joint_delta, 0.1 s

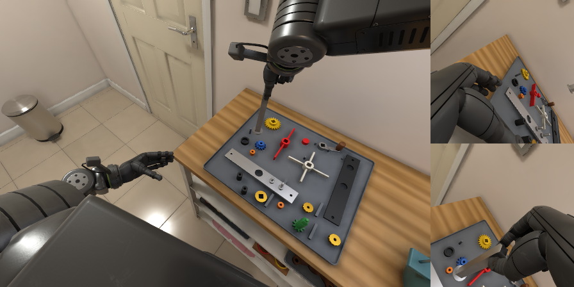R joints 132 8 -116 105 89 -59 89, 480 65 311, 0 1 -100, 99 14 0, 3, tips 13 27 104, 13 49 105, 6 38 53, -8 35 47, -18 35 43. L joints -43 13 37 128 103 -59 30, 299 266 126, 29 -96 -3, -89 -28 36, 81, tips 13 10 103, 18 -89 104, 3 -90 105, -11 -90 102, -24 -88 86. Torso joints 778. Base. Camera 119 32 588, 54 24 -81, 41 -91 0

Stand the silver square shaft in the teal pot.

R526474492512521462587497t502516494i503485494m500500500r500500500l501499501 L501499499498500500497500 T501 B500500500
